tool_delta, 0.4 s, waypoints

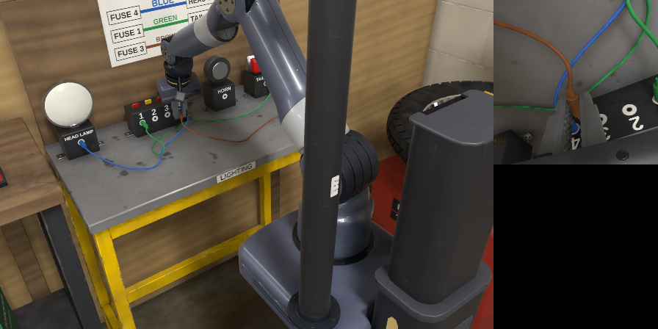R -217 617 1185, -13 95 28, -90 0 -43, 11. Base. Camera 1541, -2 56 83, 100 4 0

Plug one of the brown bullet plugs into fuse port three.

R492524522495500486489
